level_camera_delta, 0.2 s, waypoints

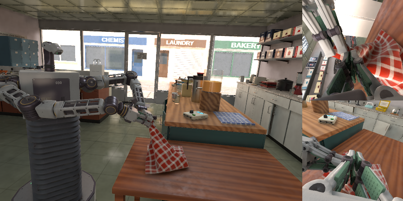R 2 327 976, 84 43 33, 31 13 -94, 3. L 17 368 1011, 31 13 -94, -43 90 -2, 2. Camera 1295, 1 21 98, 100 -5 0

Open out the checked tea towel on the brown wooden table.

R500500500500500500497 L500500501500500500498
